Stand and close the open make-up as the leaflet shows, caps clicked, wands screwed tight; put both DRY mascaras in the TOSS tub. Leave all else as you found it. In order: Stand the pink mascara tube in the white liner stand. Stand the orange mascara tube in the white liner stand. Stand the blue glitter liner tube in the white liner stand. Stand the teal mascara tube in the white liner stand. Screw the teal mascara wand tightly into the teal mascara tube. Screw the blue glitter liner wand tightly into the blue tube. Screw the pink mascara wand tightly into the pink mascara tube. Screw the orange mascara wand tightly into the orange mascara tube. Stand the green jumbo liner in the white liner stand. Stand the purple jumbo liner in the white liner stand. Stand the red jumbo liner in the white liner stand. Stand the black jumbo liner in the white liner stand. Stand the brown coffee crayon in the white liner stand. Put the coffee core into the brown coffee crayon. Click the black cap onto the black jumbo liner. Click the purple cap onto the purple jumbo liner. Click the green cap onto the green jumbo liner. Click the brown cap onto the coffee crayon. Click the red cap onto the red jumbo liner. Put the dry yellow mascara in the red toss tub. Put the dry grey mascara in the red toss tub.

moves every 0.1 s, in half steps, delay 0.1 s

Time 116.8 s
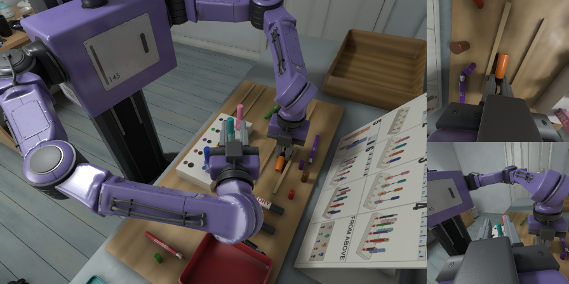C548 R501602355503500600600500497030e419593321 L536648368500600500408500539015e530580450

hold
R493490499479496493500 L500478497
R484480496454494487500 L496456490498500496500
R474466495427490481500 L486444468495502487500e494476483
R467460491409486477500e467398474 L475446445491502478500
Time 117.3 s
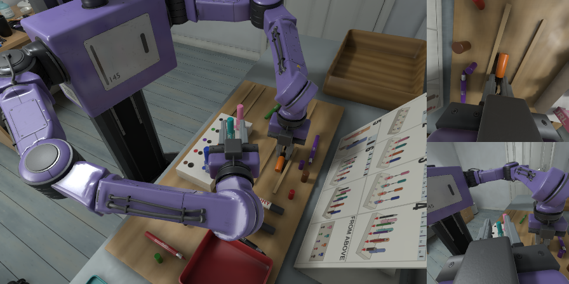C548 R501601355502509600600497498030e418590320 L536646367500600500408501539015e530578450

R464452485397482474500 L470460436489502476500
R465450478393480473500 L474472440489502476500
R465446475393476476500 L485486461493500485500
R464444474392474480500 L491494480
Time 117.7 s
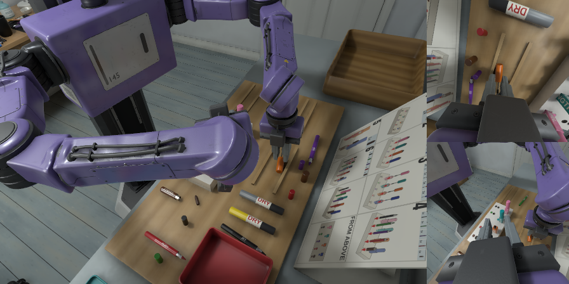C548 R495594353499559581598485512030e413572316 L532639358513599495409513540015e528575444

R465440473394470484500e487390526
R467438471396470487500e487400531
R472442474409472491500e491416533
R478452477426478493500
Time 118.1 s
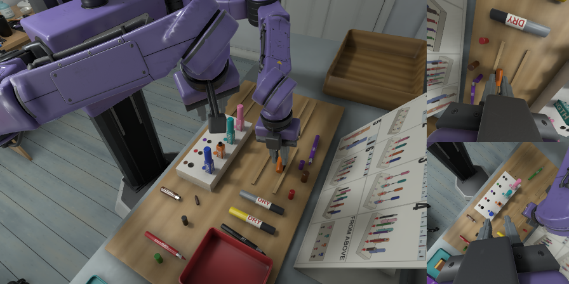C548 R489585349498594533593489536030e410554319 L531638356516598493410517539015e527574443

R487470485453486497500
hold
hold
hold
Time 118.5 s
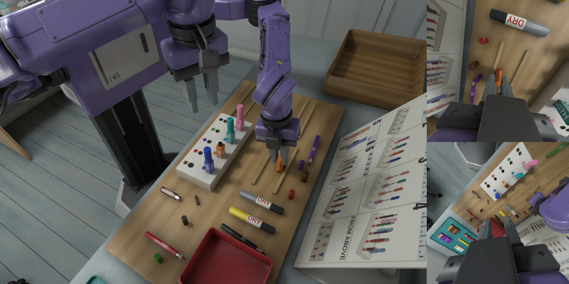C548 R487579345500600500588500547030e409545323 L531638356516598493410517539015e527574443

hold
hold
L509500525504492510500
L517502549506484520500
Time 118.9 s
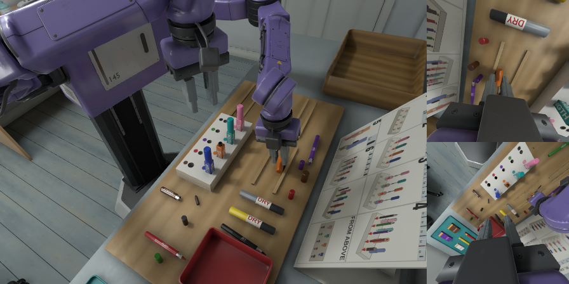C548 R487579345500600500588500547030e409545323 L531638356515599494409516539015e527574443

L524502567509478525500
L523504566509480525500
L515502548506486520500
hold
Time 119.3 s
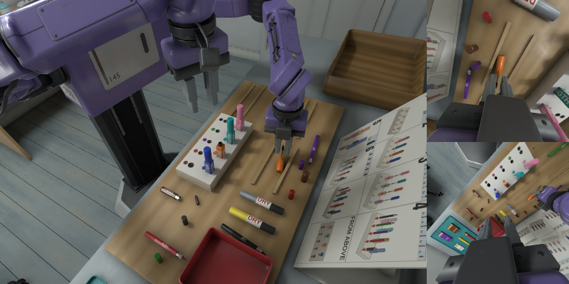C548 R487579346500600500588500547030e409545323 L535638365503600498405504530015e529573449

hold
hold
hold
hold
L500522500e500514497
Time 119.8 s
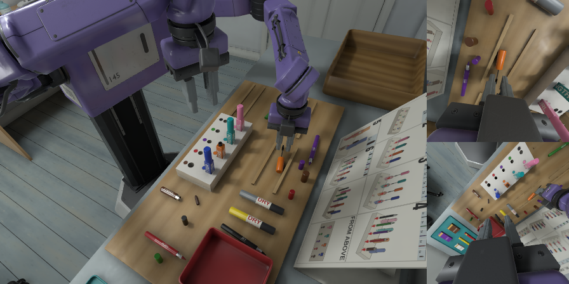C548 R487579345500600500588500547030e409545323 L535638367500600499404500528015e530574451

L500542500e501528496
L500558500
R500498500 L500554500
L500540500
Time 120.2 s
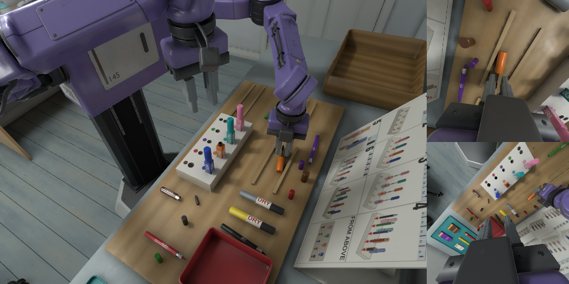C548 R487579345500600500588500547030e409545323 L535645367500600500404500528015e530577451

hold
hold
hold
hold
L501500501500498500485
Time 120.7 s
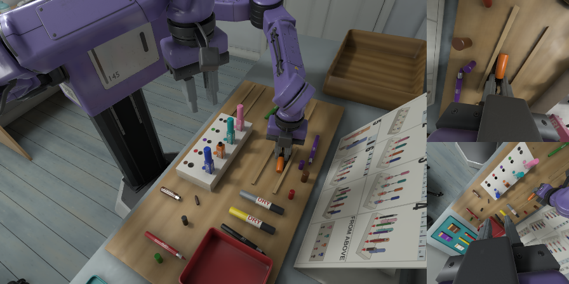C548 R487579345500600500588500547030e409544323 L535649367500600499404500528015e530579450

hold
hold
hold
hold
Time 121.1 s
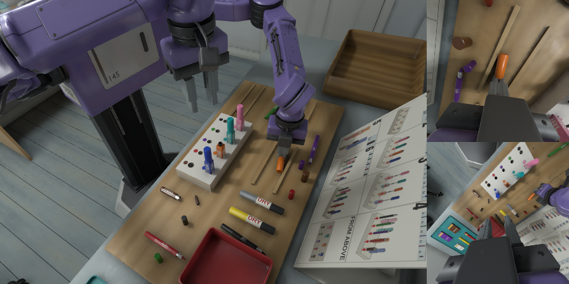C548 R487579345500600500588500547030e409544323 L535649367500600499404500527001e530579450

hold
R517506514500492500500 L494466497494504506500
R536512529500484500500 L484436496483506512500
R562522551500474500500e567522534 L466418490458514532500e517502575
R581526566499466499500e585528547 L447420489435522548500e521534608
R591530576499462499500e593534558 L437426487415528560500e515562627
